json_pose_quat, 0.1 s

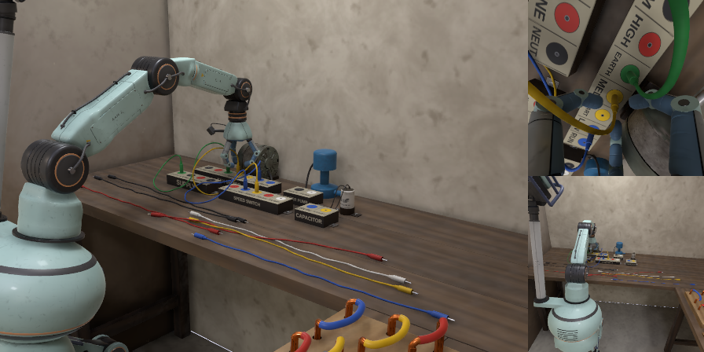R 628 37 63, -1 0 -100, 100 0 -1, 40, tips 0 -28 133, 24 14 132, -24 14 133. Base. Camera -760 -1315 560, 72 64 -26, 66 -75 -1
{"arm": {"position": [0.628, 0.037, 0.063], "rotation": [0.001, -0.709, -0.706, 0.003], "gripper": 0.040, "thumb": [0.000, -0.028, 0.133], "index": [0.024, 0.014, 0.132], "middle": [-0.024, 0.014, 0.133]}, "base": [0.000, 0.000, 0.000]}

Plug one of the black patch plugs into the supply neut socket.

{"arm": {"position": [0.628, 0.037, 0.071], "index": [0.024, 0.014, 0.133]}}
